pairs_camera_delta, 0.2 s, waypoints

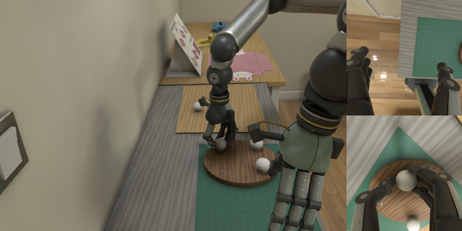R 149 87 1060, 6 89 46, 79 -32 52, 35, tips 0 -23 144, 23 15 144, 0 29 147, -23 19 145. L 187 141 568, -19 86 48, 11 -47 88, 126, tips 0 76 145, 23 -74 147, 0 -74 147, -23 -74 147. Base. Camera 617, -7 -89 -45

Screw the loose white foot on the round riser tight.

R: position x=+0 y=-1 z=+3 rotation rx=+1.6 ry=+26.3 rz=+13.5 grip=-15 thumb thumb_x=+0 thumb_y=+12 thumb_z=-4 index index_x=+0 index_y=+0 index_z=+0 middle middle_x=+0 middle_y=-16 middle_z=-4 ring ring_x=+0 ring_y=-4 ring_z=-1 | L: position x=+0 y=+0 z=+0 rotation rx=-0.1 ry=+0.0 rz=+0.0 | base forward=+0 left=+0 turn_left=+0.0
